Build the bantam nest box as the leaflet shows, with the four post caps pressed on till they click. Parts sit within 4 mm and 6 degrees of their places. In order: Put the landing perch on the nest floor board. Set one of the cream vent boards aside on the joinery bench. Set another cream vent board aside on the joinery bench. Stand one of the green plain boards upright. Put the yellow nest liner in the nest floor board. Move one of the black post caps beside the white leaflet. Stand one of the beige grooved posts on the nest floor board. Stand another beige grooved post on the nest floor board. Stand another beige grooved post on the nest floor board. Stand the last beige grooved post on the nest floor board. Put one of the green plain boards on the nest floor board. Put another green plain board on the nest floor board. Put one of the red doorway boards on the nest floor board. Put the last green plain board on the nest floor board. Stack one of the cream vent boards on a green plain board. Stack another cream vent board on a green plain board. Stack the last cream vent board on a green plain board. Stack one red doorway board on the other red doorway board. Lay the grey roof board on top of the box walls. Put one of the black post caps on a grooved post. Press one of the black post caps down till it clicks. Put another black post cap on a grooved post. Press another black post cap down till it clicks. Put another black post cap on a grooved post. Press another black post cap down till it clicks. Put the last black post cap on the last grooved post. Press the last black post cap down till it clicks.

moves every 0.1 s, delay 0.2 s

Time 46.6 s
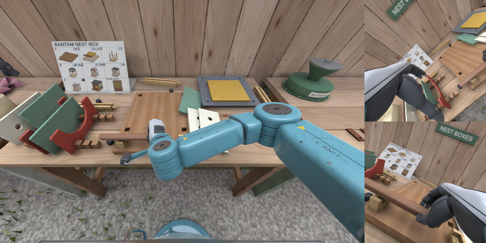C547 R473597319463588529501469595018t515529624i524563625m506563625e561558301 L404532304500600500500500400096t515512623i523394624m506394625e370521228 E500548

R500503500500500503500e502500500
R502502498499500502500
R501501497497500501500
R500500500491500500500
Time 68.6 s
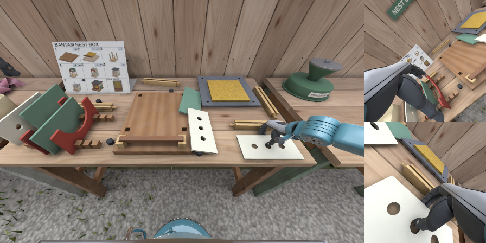C547 R599618331501600500500500600040t515519624i523574625m506574625e637542250 L404532304500600500500500400096t515512623i523394624m506394625e370521228 E500548

R500501499t501517497i500493499m500492498
Rt500506499i500497499m500497499
Rt500499500i500501500m500501500
Rt500499500m500501500
Rt500498500i500502500m500501500
R501501500t500498500i500502500m500502500
Rt500494500i500506500m500506500
Rt500492500i500509500m500509500
Rt500492500i500509500m500509500
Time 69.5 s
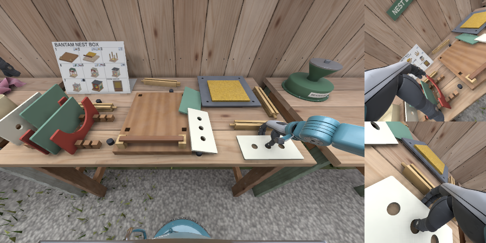C547 R599618331501600500500500600046t515516624i524577625m506577625e637542250 L404532304500600500500500400096t515512623i523394624m506394625e370521228 E500548

Ri500507500
R500499501t500499500m500504500
R499490501500499500500t500502500i500499500m500501500
R496479501500498501500t500507500i500497500m500497500
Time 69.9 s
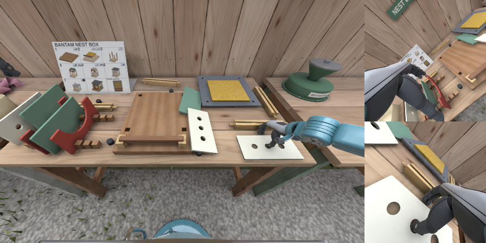C547 R599618331502600500500500600063t515508624i524587625m506585625e637542250 L404532304500600500500500400096t515512623i523394624m506394625e370521228 E500548

R489474501501494502500t501515499i499493500m500492499
R480475503502488502500t501521497i499490499m500489498
R474483504502484502500t500495500i500499500m500501500
R471490505503482503500
